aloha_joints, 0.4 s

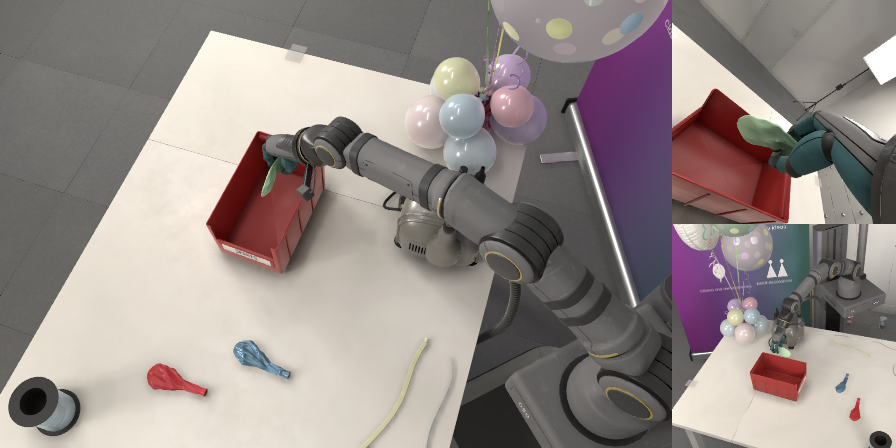R joints 64 55 0 49 4 32 -8, 367 -599 203, 4 -13 -99, 50 -85 13, 6, tips 13 30 104, 17 48 105, 3 50 105. Torso joints 531. Camera 516 20 1184, -17 -42 -89, -90 43 -3
[1.126, 0.960, 0.005, 0.848, 0.064, 0.554, -0.133, 0.07, 0.013, 0.030, 0.104, 0.017, 0.048, 0.105, 0.003, 0.050, 0.105, 0.531]

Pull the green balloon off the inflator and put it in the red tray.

[1.084, 1.238, -0.022, 0.629, 0.068, 0.459, -0.060, 0.00, 0.014, 0.046, 0.099, 0.017, 0.040, 0.102, 0.004, 0.043, 0.103, 0.531]
